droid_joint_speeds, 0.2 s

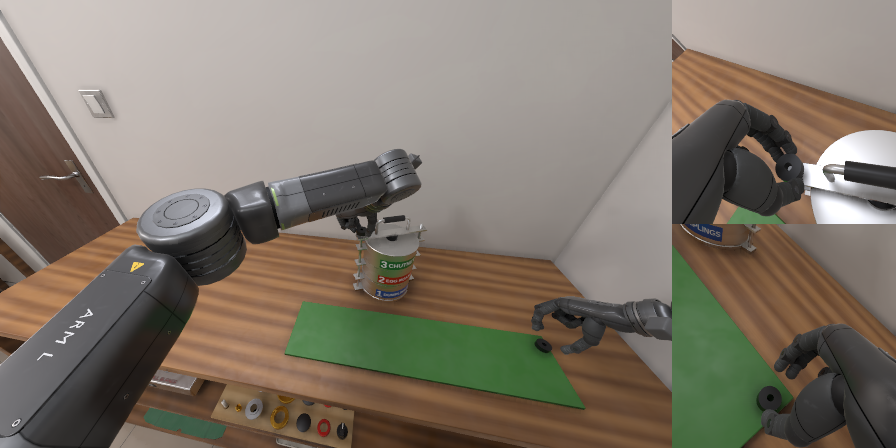R joints -35 81 33 91 112 -56 -28, 398 -497 58, -8 23 -97, 95 32 0, 41, tips 15 19 124, 24 75 125, 6 75 125, -10 40 66, -21 39 59. L joints 105 -6 -89 63 61 -98 115, 592 -74 222, 17 -17 -97, -69 -72 1, 23, tips 16 -27 125, 24 -64 125, 6 -65 125, -10 -42 59, -22 -41 53. Torso joints 261. Base. Head -1 29. Camera 117 -5 550, 84 -1 -55, -1 -100 0

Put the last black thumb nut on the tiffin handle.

[0.00, 0.02, -0.08, -0.02, 0.04, 0.07, -0.05, 0.57, 0.000, 0.000, 0.000, 0.000, 0.000, 0.000, 0.000, 0.000, 0.000, 0.000, 0.000, 0.000, 0.000, 0.000, 0.000, 0.00, 0.00, 0.00, 0.00, 0.00, 0.00, 0.00, 0.92, 0.000, 0.000, 0.000, 0.000, 0.000, 0.000, 0.000, 0.000, 0.000, 0.000, 0.000, 0.000, 0.000, 0.000, 0.000, 0.000, 0.000, 0.000, 0.00, 0.00, 0.00]
